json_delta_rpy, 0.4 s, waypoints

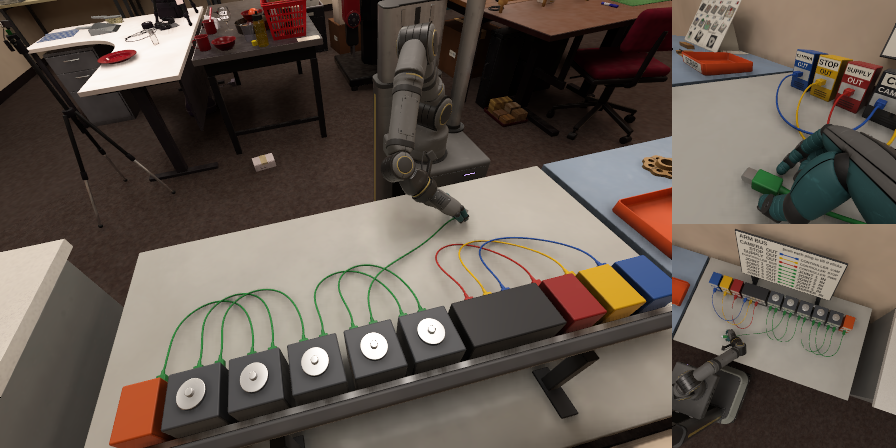R 427 -77 15, -20 54 -82, 93 37 1, 15, tips 13 20 104, 13 59 106, 5 37 62. Base. Camera 932 -453 611, -68 8 -72, 21 97 -9

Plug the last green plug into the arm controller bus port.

{"arm": {"position": {"x": 0.4, "y": 0.0, "z": -3.8}, "rotation": {"roll": -0.1, "pitch": -0.1, "yaw": 0.0}, "grip": 0.11, "thumb": {"thumb_x": 0.0, "thumb_y": 4.0, "thumb_z": 0.0}, "index": {"index_x": 0.0, "index_y": -6.0, "index_z": 0.0}, "middle": {"middle_x": -0.4, "middle_y": 0.4, "middle_z": -0.6}}, "base": {"forward": 0.0, "left": 0.3, "turn_left": 0.0}}
